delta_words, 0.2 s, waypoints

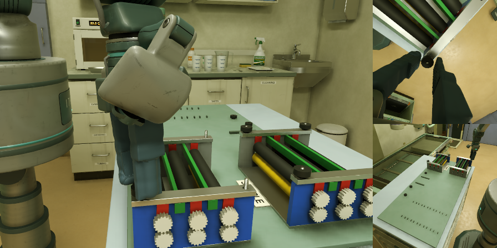R -47 176 325, 6 99 -9, 57 -11 -81, 30. Base. Camera 296, 0 28 96, 100 -1 0

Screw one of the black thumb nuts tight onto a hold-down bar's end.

R right 5 down 1 away 6 ccw 29 B500500500
